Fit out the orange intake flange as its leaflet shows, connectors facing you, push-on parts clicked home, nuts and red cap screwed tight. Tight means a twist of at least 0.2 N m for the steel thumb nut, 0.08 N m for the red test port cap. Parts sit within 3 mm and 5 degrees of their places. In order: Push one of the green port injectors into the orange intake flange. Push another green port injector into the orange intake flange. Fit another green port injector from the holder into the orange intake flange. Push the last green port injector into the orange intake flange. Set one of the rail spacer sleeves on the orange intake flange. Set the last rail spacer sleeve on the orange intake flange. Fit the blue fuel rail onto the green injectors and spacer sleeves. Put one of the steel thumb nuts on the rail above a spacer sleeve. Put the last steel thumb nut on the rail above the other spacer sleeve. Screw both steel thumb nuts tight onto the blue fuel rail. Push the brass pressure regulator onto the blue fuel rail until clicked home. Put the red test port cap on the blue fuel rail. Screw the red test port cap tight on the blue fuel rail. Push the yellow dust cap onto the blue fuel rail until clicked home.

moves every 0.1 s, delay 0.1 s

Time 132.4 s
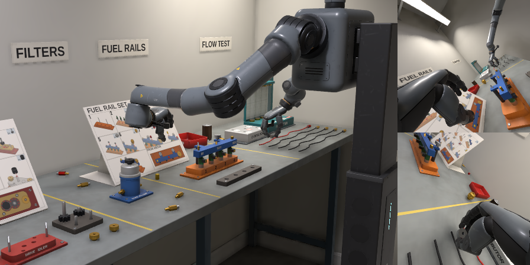C513 R586627790501600499400501502020t517527623i525564624m506562625r487541562e663516757 L471597670519579559475562425046t517485624i526422625m506422624r487460567e516552568

R482458479499486500500t500509498i500496499e502477498
R477464474499486500500t500510498i500496499r500501497
R472475468499487500500
R469485464500489500500i500495499r500501498
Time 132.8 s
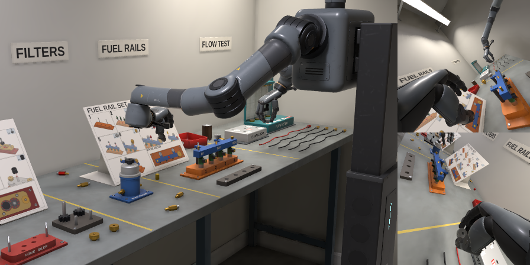C513 R578608782501600499402501482019t517527623i525563624m506562624r487541559e664507756 L471597670519579559475562425046t517485624i526422625m506422624r487460567e516552568

R467493462500490500500
R467498461500491500500
R467500461499492500500
R467500462499492500500
